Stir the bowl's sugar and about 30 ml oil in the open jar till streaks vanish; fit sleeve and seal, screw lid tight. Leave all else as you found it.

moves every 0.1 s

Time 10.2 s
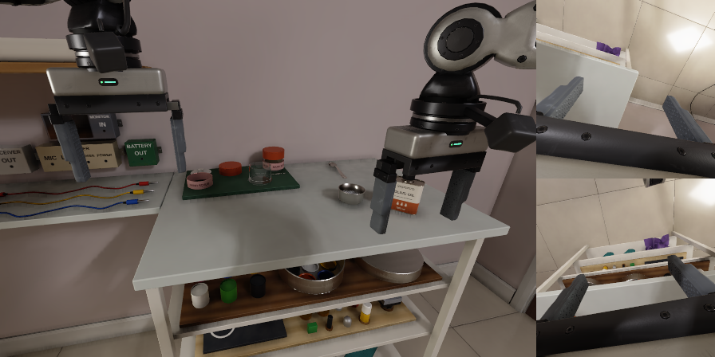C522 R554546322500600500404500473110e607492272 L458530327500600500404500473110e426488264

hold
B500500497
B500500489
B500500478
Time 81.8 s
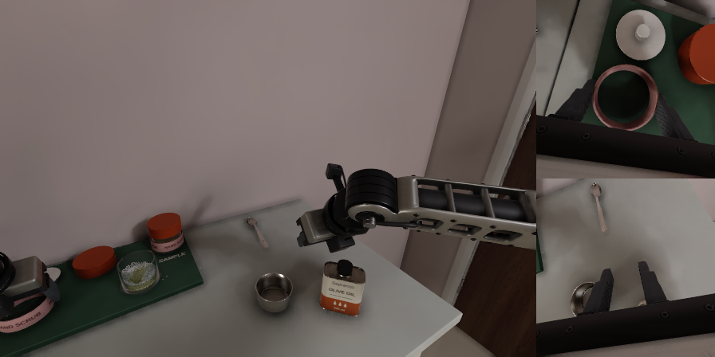C522 R525578356478576560594500535036e605538299 L390598333475588540585500553078e381541243

L515474507500511500500
L525471512500518500500
L533472516500525500500
L539478519500529500500
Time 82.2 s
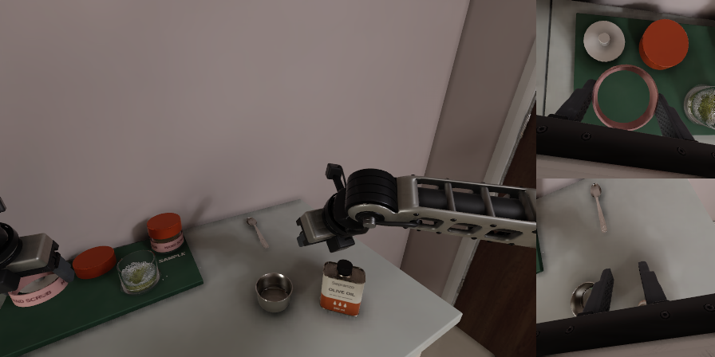C522 R525578356478576560594500535036e605538299 L400586338486588545596500529078e382538246

L544485520500530500500e510494518
L547493520500530500500e513495522
L547498521500529500500
L545499520500528500500
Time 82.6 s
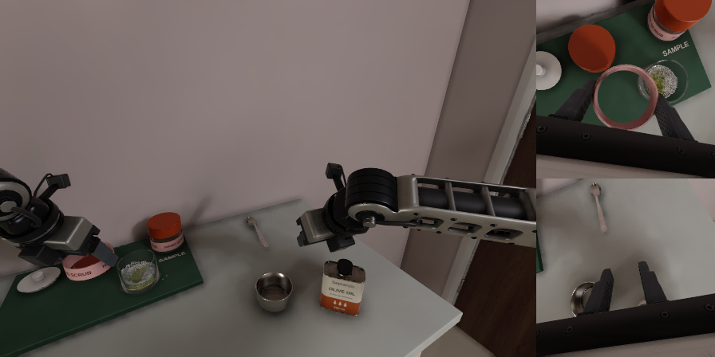C522 R525578356478576560594500535036e605538299 L420582347507588546599500484078e387536255

L542499518500526500500
L532499513501520500500
L520499508501513500500
L509499504500506500500
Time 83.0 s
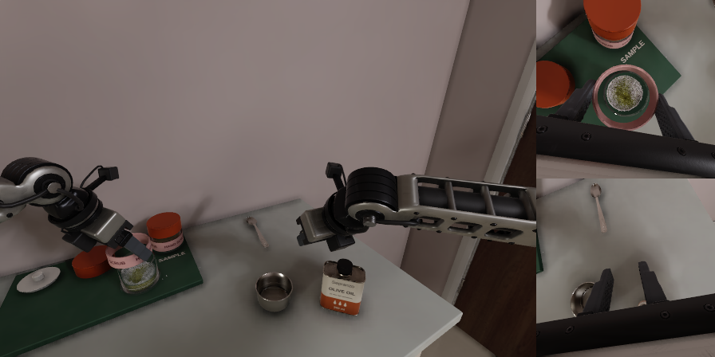C522 R525578356478576560594500535036e605538299 L434581353521588542589500455078e394537264

hold
hold
hold
hold
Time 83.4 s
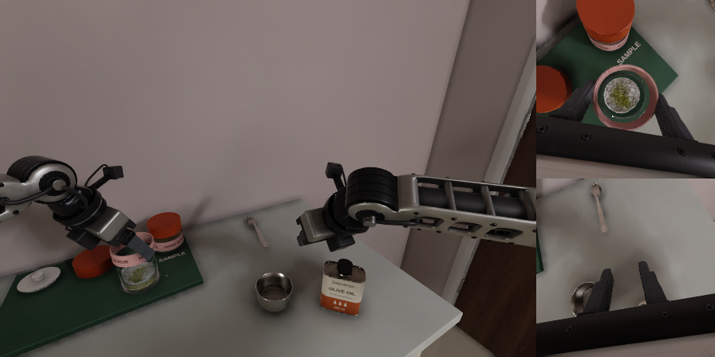C522 R525578356478576560594500535036e605538299 L435581353522588541589500454078e395537264

L500502500
L500505500
L500508499
L500510499
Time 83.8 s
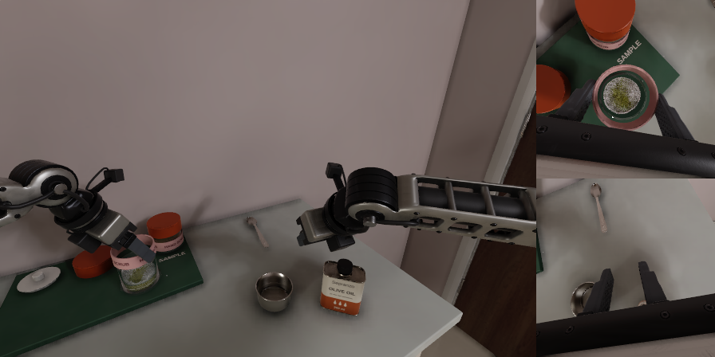C522 R525578356478576560594500535036e605538299 L435583353521588541589500454078e394538264

L499511500
L499513500
L500518500
L500522500
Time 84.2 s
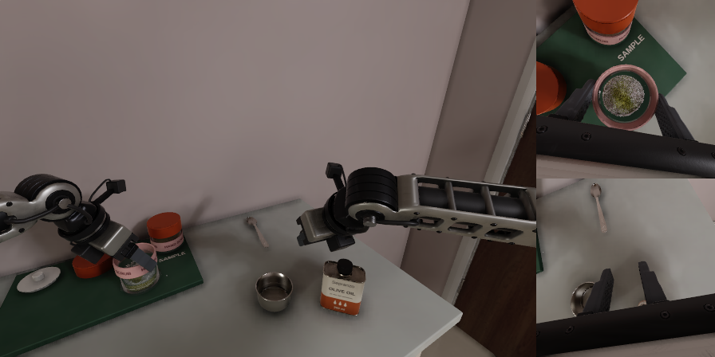C522 R525578356478576560594500535036e605538299 L435590353521588541589500454078e394541264

L500522501
L500519500
L501512500
L500506500
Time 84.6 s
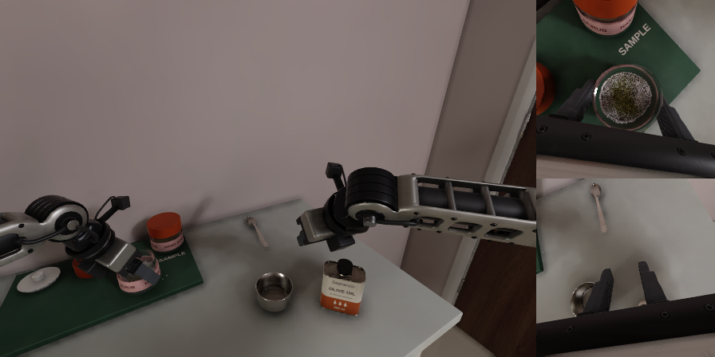C522 R525578356478576560594500535036e605538299 L435598353521588541589500454078e395545264

hold
L500501500500500500520
hold
hold
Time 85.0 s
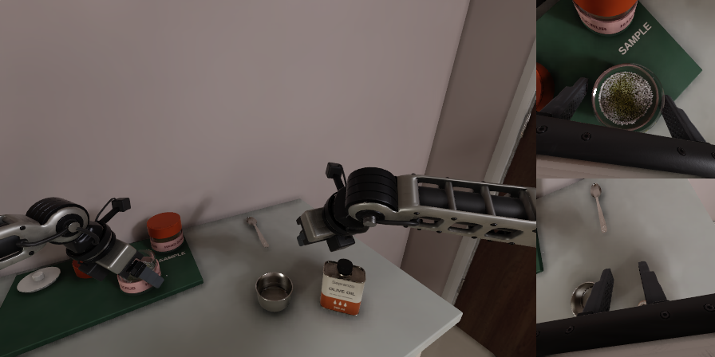C522 R525578356478576560594500535036e605538299 L435598353521588541589500454098e395545264

hold
hold
hold
L500495500
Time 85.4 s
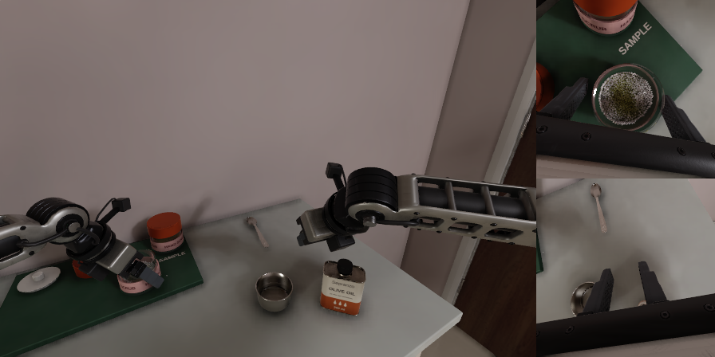C522 R525578356478576560594500535036e605538299 L435598353521588541589500454098e395545264

L500488500
L499478500500498500500
L497469500500494501500
L493462500499487502500
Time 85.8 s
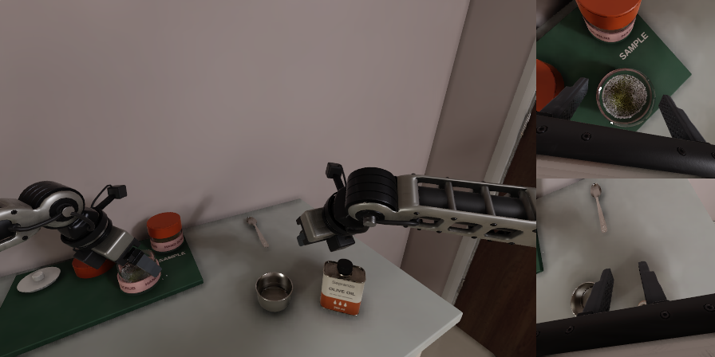C522 R525578356478576560594500535036e605538299 L435589353519589542590501457098e394541264

L488459500499479503500
L478466501500474503500
L465476501501471503460
L453488501502470503460e495488493
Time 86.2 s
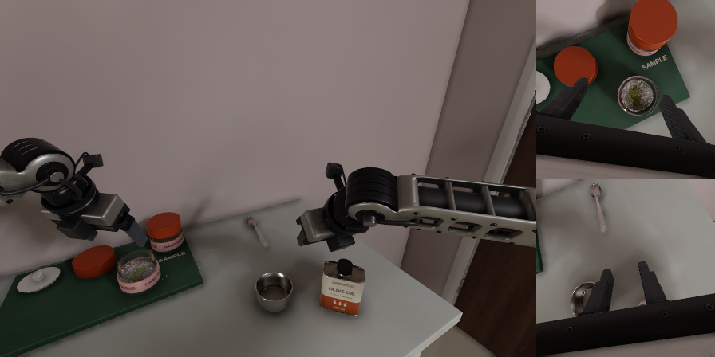C522 R525578356478576560594500535036e605538299 L425575353499589546600505493087e394532263

L446496500504470504460e494492493
L444501500505471504482e494497493
L446504501507471503500
L450512500509471503500
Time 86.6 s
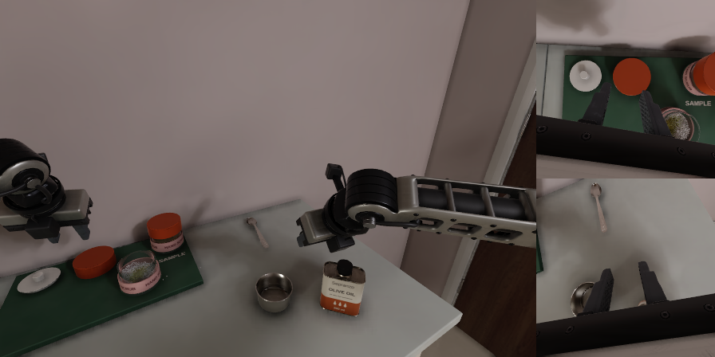C522 R525578356478576560594500535036e605538299 L401574354474585546592508538040e391531260

L454521500510472504500
L459528500511474504500
L466531500511476503500
L475525499509482502500
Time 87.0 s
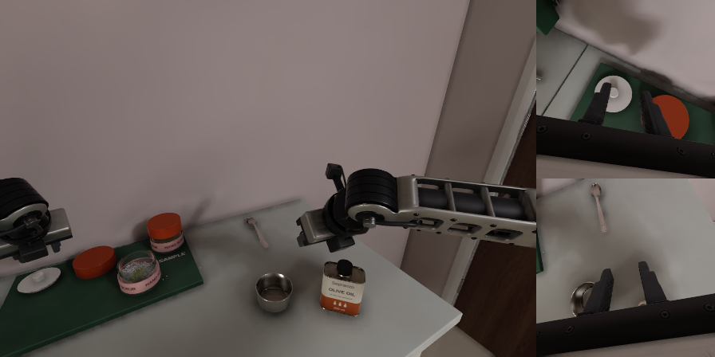C522 R525578356478576560594500535036e605538299 L383586353451576544570503572040e391537260

L484517500507489502500
L492508500504494501500
hold
hold
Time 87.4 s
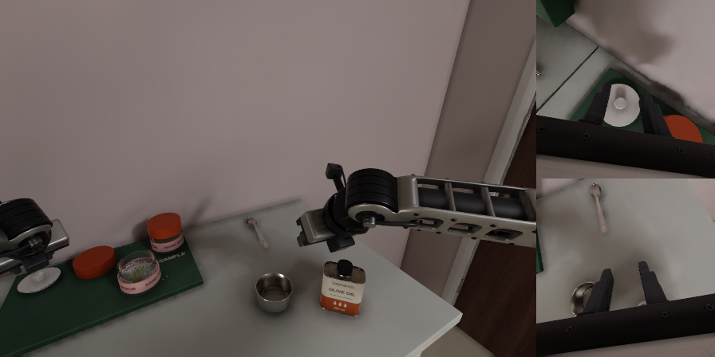C522 R525578356478576560594500535036e605538299 L378590353445572543561499579040e391540261

hold
hold
L501505499
L500511499499500501500
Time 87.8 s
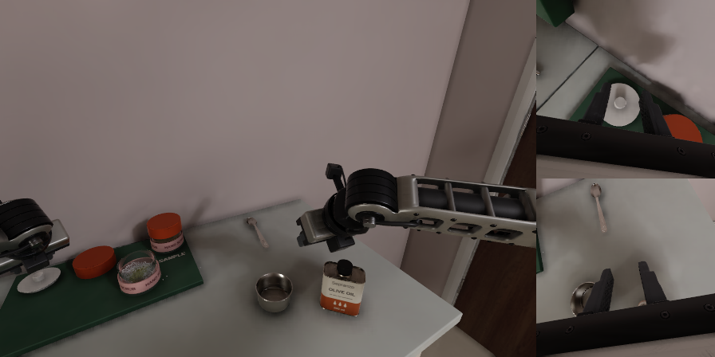C522 R525578356478576560594500535036e605538299 L378591353445572543561499579040e391540261

L499516499
L500516499
L500511499
L500506499
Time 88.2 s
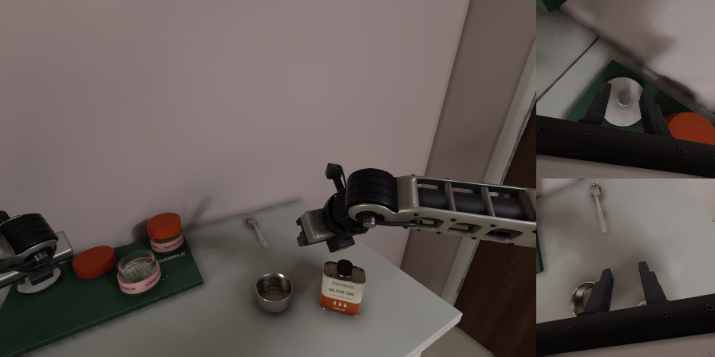C522 R525578356478576560594500535036e605538299 L378597353445572542561501579040e392543261

hold
L500501500
L500500500500500500473
hold
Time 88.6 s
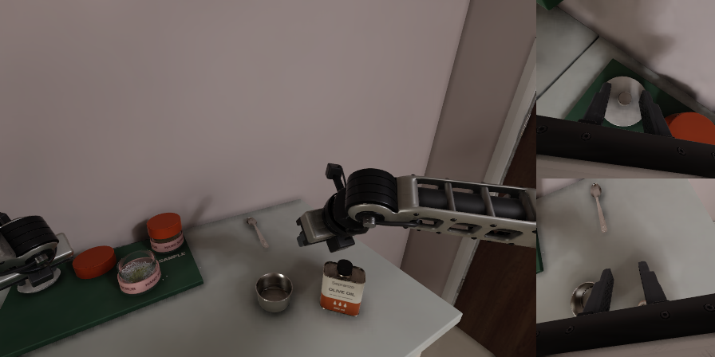C522 R525578356478576560594500535036e605538299 L378598353445572542561501579035e392543261

hold
L500500500
hold
hold
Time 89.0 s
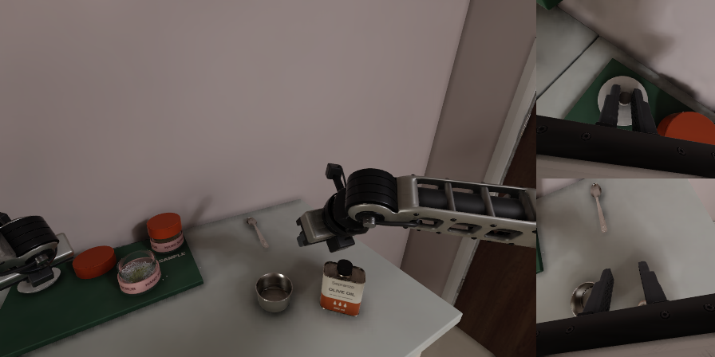C522 R525578356478576560594500535036e605538299 L378598353445572542561501579017e392543261

L500494500500501500500
L503487501500503500500
L511477502500511500500
L522470502500521500500
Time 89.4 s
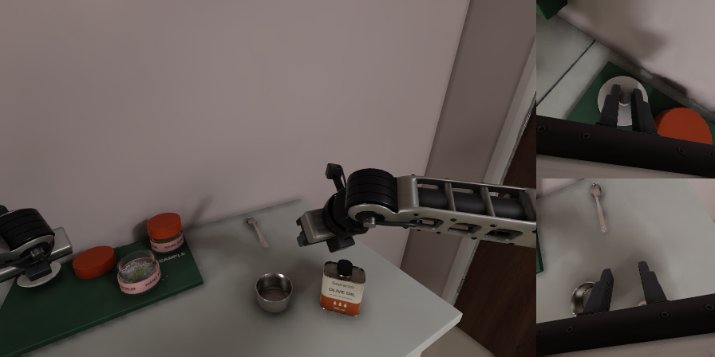C522 R525578356478576560594500535036e605538299 L381592353448572546567501574017e390541259

Re500500501 L536469503500533500500e484483478
Re500500501 L548473503499543500500e485485477
L556483502499547499500e489491481
L561491501500548499500
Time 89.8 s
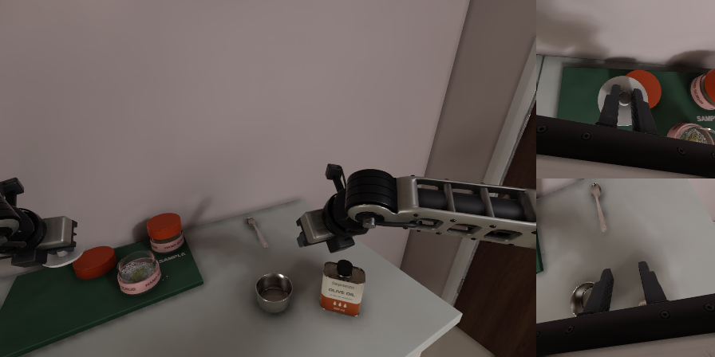C522 R525578356478576560594500535036e605538299 L400581354483572567597501524017e384535250

L563496499500547499500
L560498498500544499500
L546499498500534499500
L530499499500523499500
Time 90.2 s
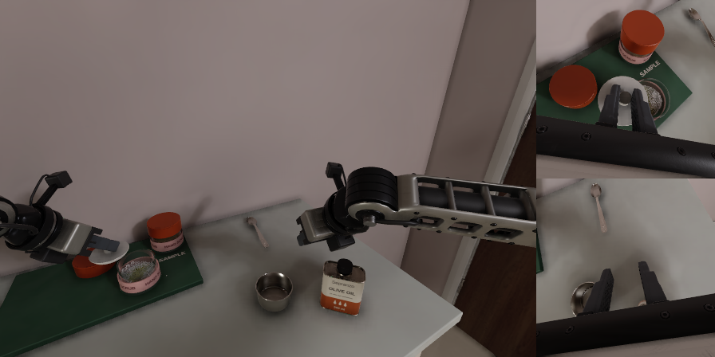C522 R525577356478576560594500535036e605538299 L424579353526572564593500463017e384536251

L515500499500512500500
hold
hold
L500500500
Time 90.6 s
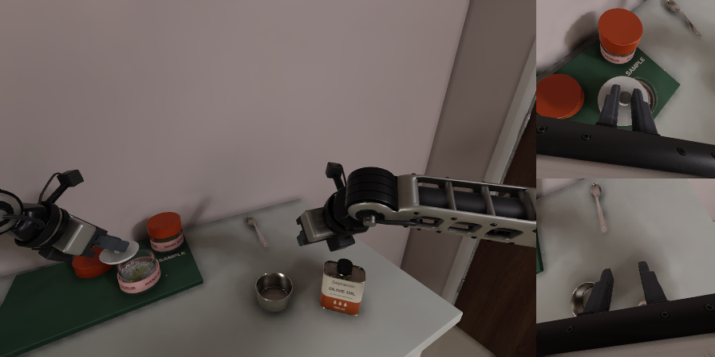C522 R525578356478576560594500535036e605538299 L428579353532572561588500453017e385537252

hold
L504501500
L508502500
L513504500
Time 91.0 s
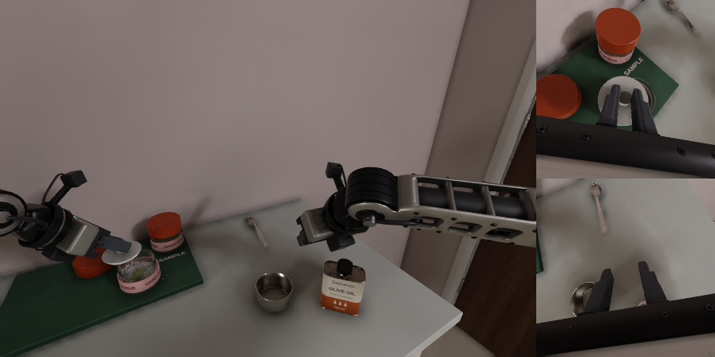C522 R525578356478576560594500535036e605538299 L430579353532572561588500453017e385537253

L515505501
L512508501
L508510500
L503511499
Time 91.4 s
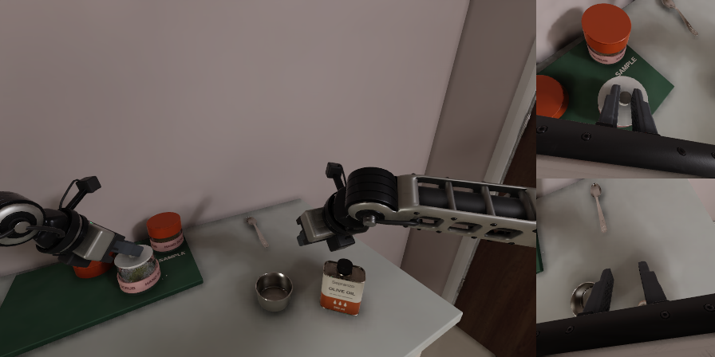C522 R525578356478576560594500535036e605538299 L435583353532572561588500453017e387538255

L500510500
L499507500
L500506500
L500505500
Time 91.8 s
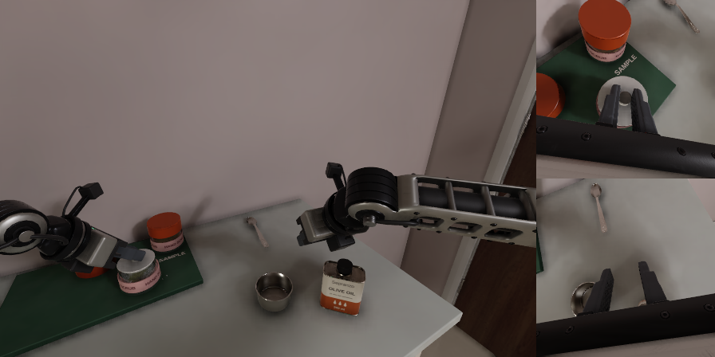C522 R525577356478576561594500535036e605538299 L435585353533572561588500453017e387539255

L500505500500500500523
hold
L499503500
hold
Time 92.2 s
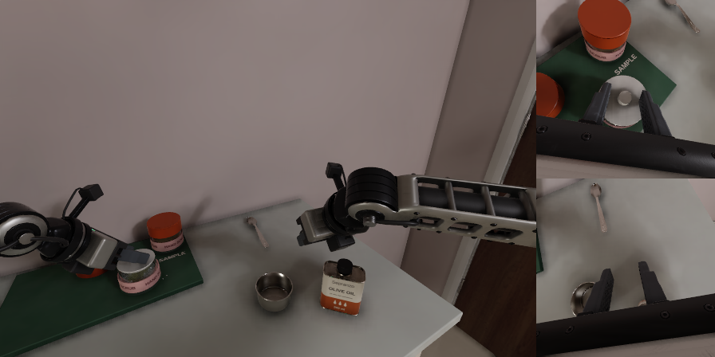C522 R525578356478576560594500535036e605538299 L435585353533572562588500453040e387540254

hold
hold
hold
L499498500
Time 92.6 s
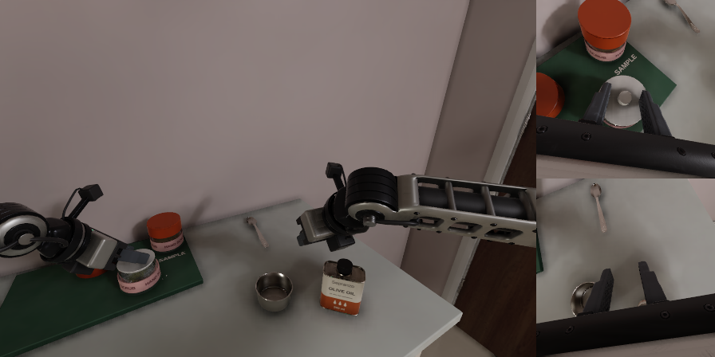C522 R525578356478576560594500535036e605538299 L435585353533571562588500453040e387540254

L498493500499499500500
L493487503498496500500
L485486506496492501500
L473492511493486501500
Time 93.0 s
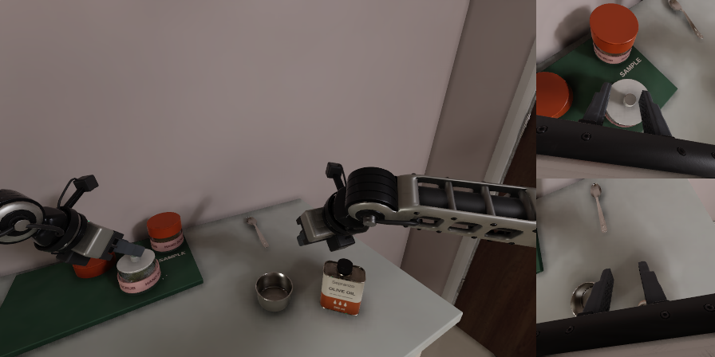C522 R525577356478576560594500535036e605538299 L432581354528574561591499459040e387537255

L462501515490480501540e509488512
L455506517490476501540
L453507517491474502540
L457512515492474502500
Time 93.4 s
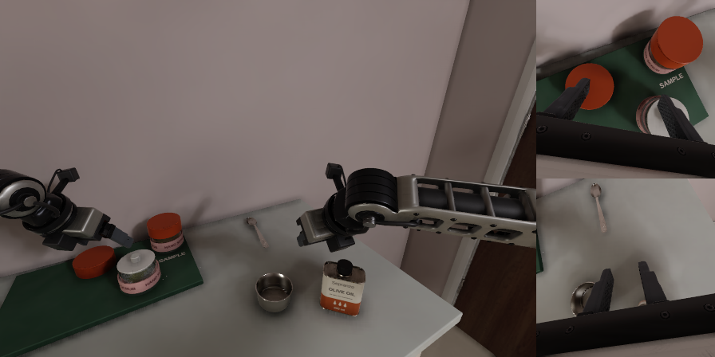C522 R525578356478576560594500535036e605538299 L413583361507583556600497492098e392534261

L465516512493476502500
L477516507495482502500
L487513504498489502500
L495507502500495501500
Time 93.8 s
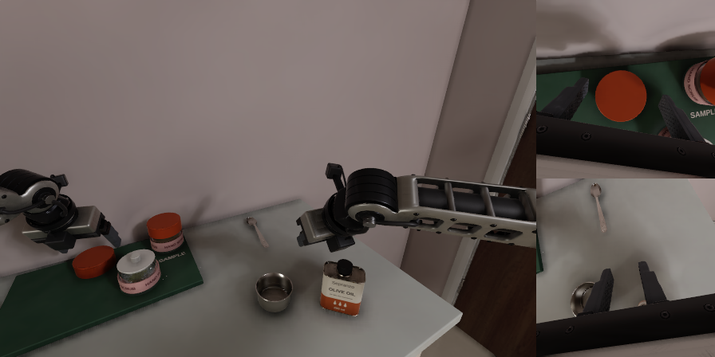C522 R525578356478576560594500535036e605538299 L402589365490587549598500520098e397535267

L499502500500498501500
hold
hold
L500506500
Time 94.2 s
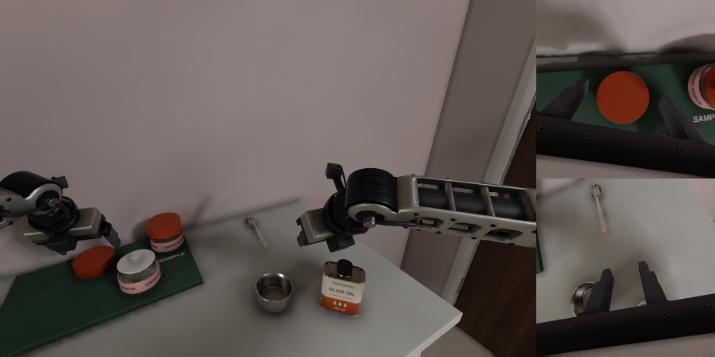C522 R525578356478576560594500535036e605538299 L402590365489587549598500522098e398535267

L500512500500501500500
L501518499
L501519499
L501513500
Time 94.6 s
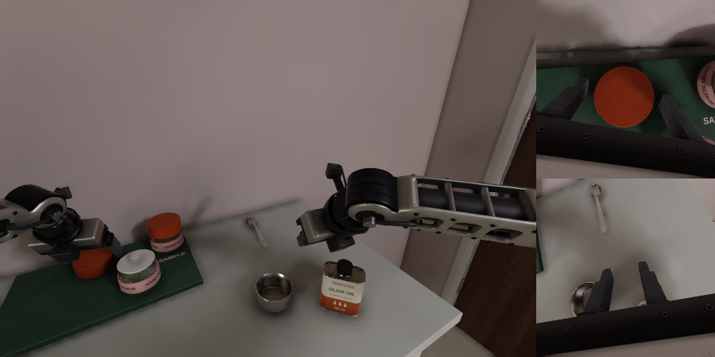C522 R525578356478576560594500535036e605538299 L402597365489587549598501521098e398538268

L500506500
hold
hold
L500500500500500499460
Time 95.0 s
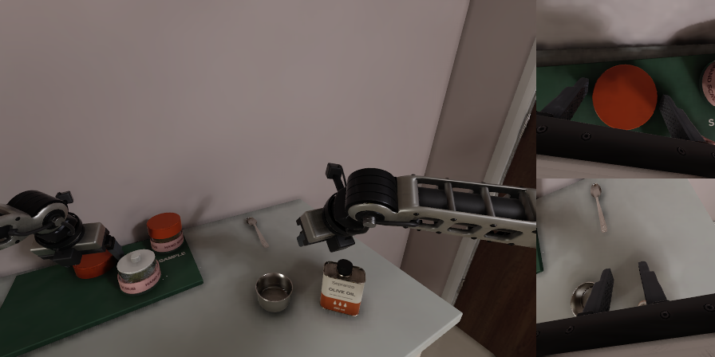C522 R525578356478576560594500535036e605538299 L402598365489587549598500521098e398539268

L500500500500500499460
L500501500500500500460
L500501500500500500490
L500501500500500500490
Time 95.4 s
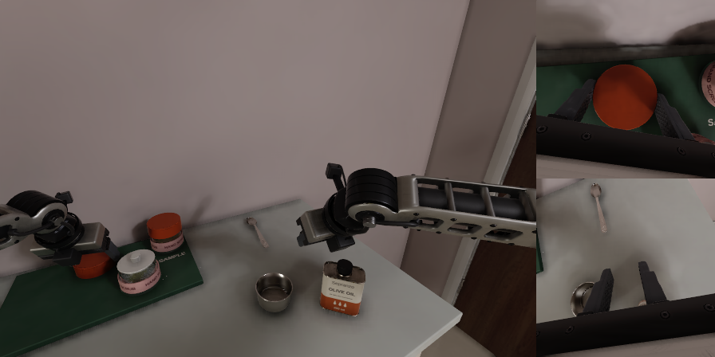C522 R525578356478576560594500535036e605538299 L402598365490587549598500521079e398539268

L500501500500500500490
hold
hold
hold
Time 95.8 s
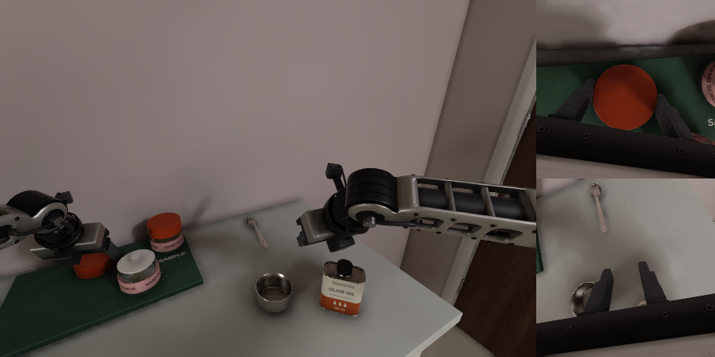C522 R525578356478576560594500535036e605538299 L402598365490587549598500521079e398539268

hold
L500496500
L500490500500501500500
L501479500500504500500
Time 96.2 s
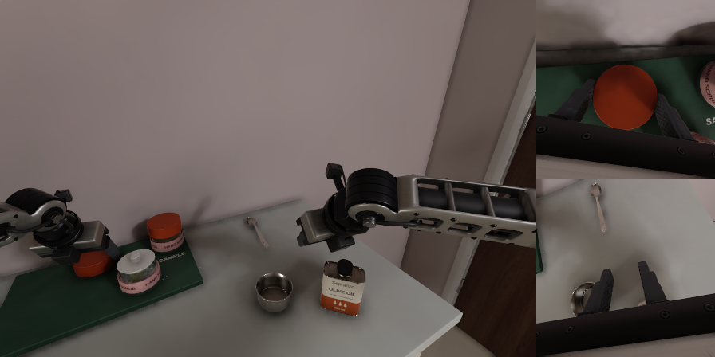C522 R525578356478576560594500535036e605538299 L402597365490587549598500520079e398538267

L504471498500509500500
L511467493500516500500
L519468486500521500500
L527472480500524500500
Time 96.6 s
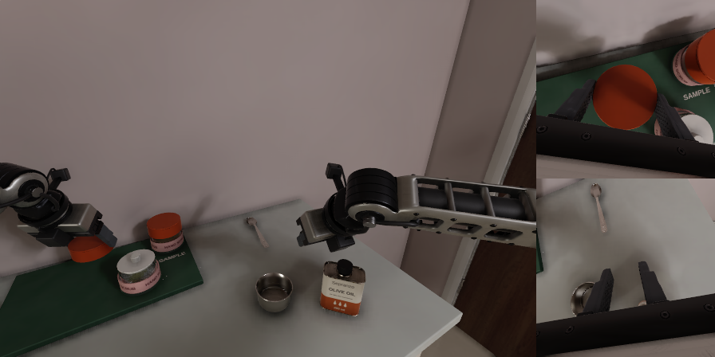C522 R525578356478576560594500535036e605538299 L407583362501587550600500498079e394533263

L533477475500526500500
L534485473500525500500
L532493474500523499500e490497486
L524500480499517499500
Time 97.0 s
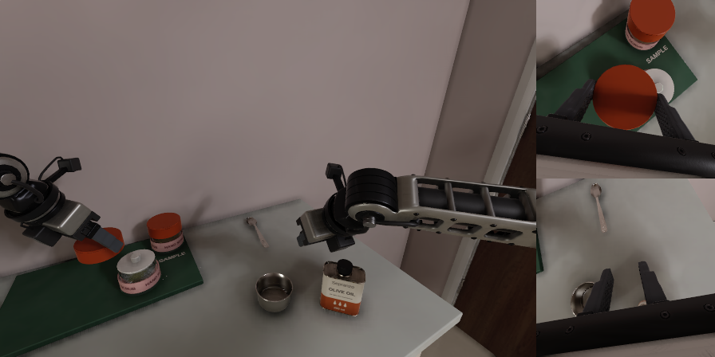C522 R525578356477576560594500535036e605538299 L421576350519586547592500462079e388531256

L516503487499511500500
L508503494
hold
hold
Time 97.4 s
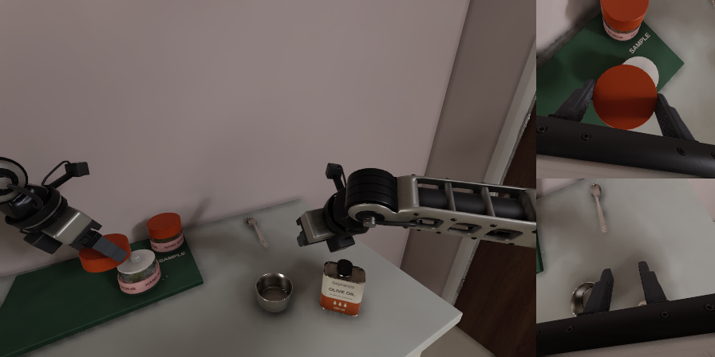C522 R525578356478576560594500535036e605538299 L426577347523587544588500453079e388531255

L503501502
L507502504
L512503507
L516504510
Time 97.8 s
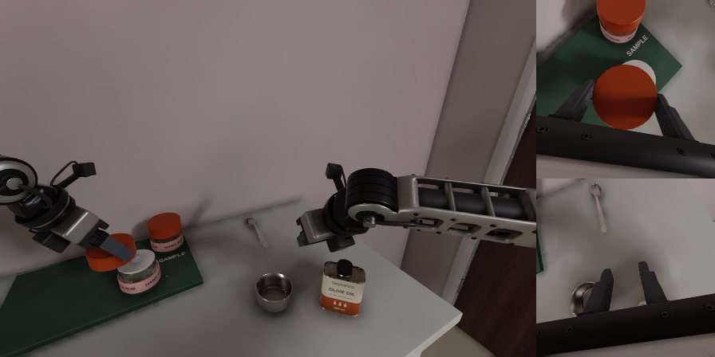C522 R525578356478576560594500535036e605538299 L428578349523587544588500453079e389532257

L517506510
L515508509
L510511506
L505512503
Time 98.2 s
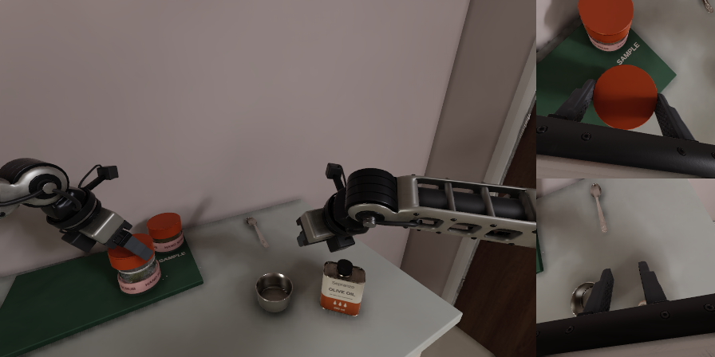C522 R525578356478576560594500535036e605538299 L435581352523587544588500453079e393533262

L502511501501500499500
L501510500
L500507500
L500505499
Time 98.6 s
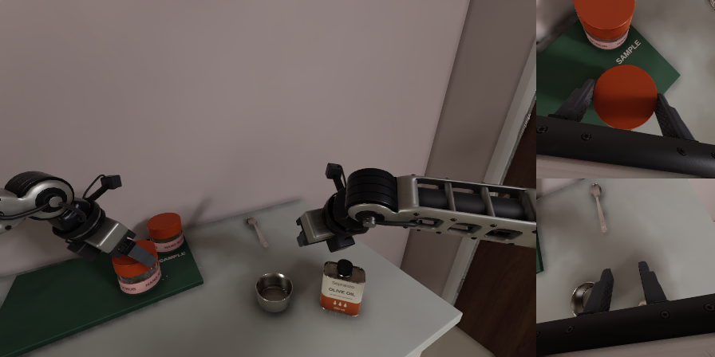C522 R525578356478576560594500535036e605538299 L435585353524586544588500453079e393535262

L500503500
L500503500500500500519
hold
hold
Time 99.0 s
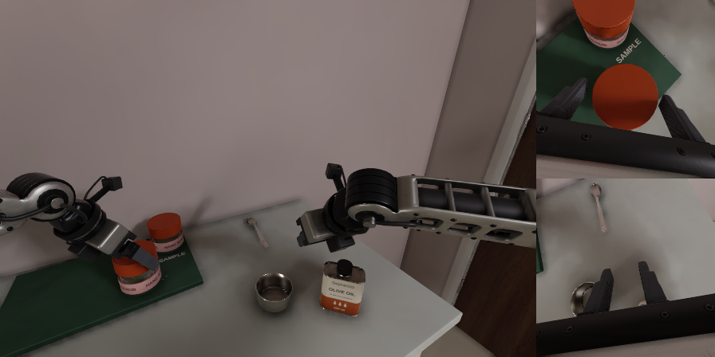C522 R525578356478576560594500535036e605538299 L435586352523587544588500453098e393535262

L500500500
hold
hold
hold
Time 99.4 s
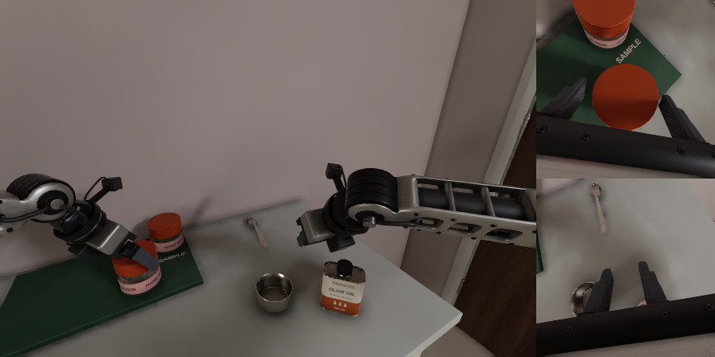C522 R525578356478576560594500535036e605538299 L435586352524586544588500453098e393535262

L500495500
L500489500
L500482500498496498500
L500478500495489496500
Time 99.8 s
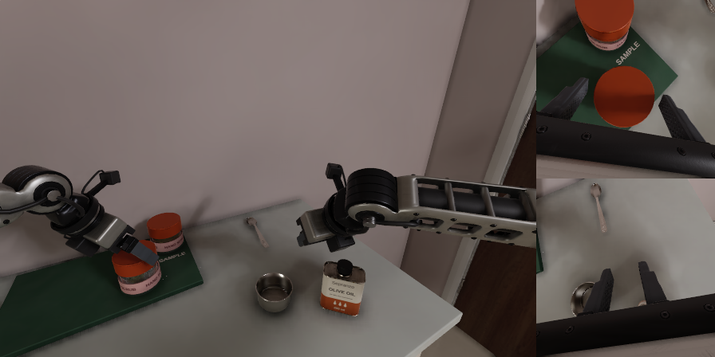C522 R525578356478576560594500535036e605538299 L435582352523587544589498455098e393533262

L500481499491479492500
L500487499487469489500
L499492499485462487500
L499493498484459487500e511487509
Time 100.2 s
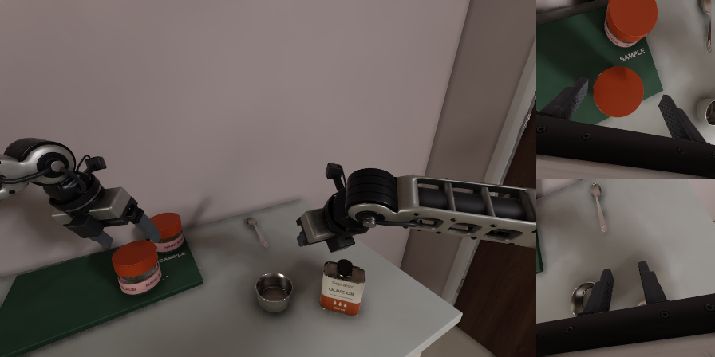C522 R525578356478576560594500535036e605538299 L435576352519591538598479499098e396529265

L499493498484458488500
L499493498485457489500
L499494498486457491500
L499495499487456492500
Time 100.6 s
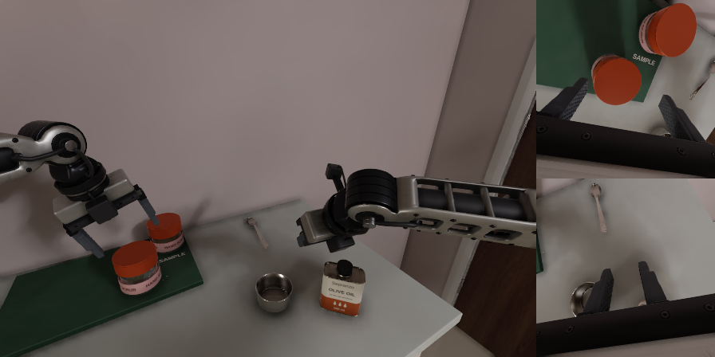C522 R525578356478576560594500535036e605538299 L435573351514595527573472562098e401524269

L500499500487455493500
L500503500488455494500
L500506500489455495500
L500507500489455496500
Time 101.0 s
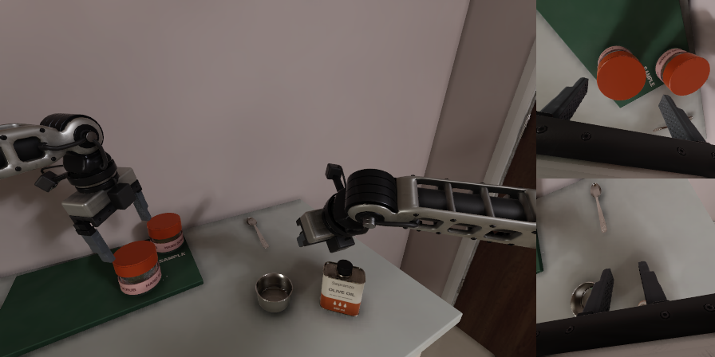C522 R525578356478576560594500535036e605538299 L434573351508598517513482598098e408522273

L500508501490455498500
L500508501490455499500
L500508501491456500500
L501507500493459501500
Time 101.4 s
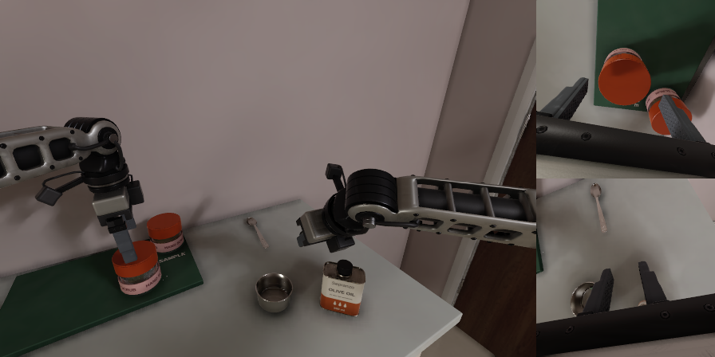C522 R525578356478576560594500535036e605538299 L434577352503600505448497585098e416523278

L501505500495468502500
L500503500497479501500
L500502500498490500500
hold
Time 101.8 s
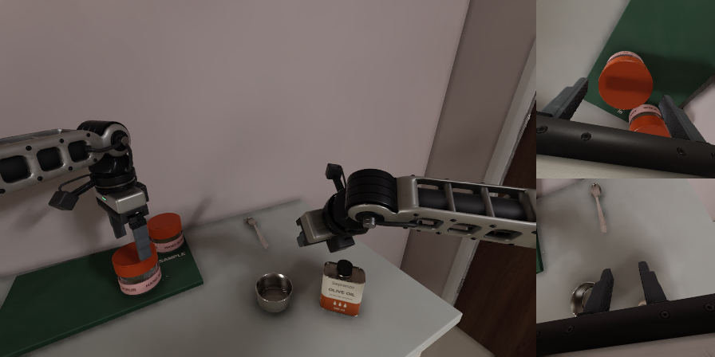C522 R525578356478576560594500535036e605538299 L435578351500600500422500563098e421524281

hold
hold
L499505500
L499511500
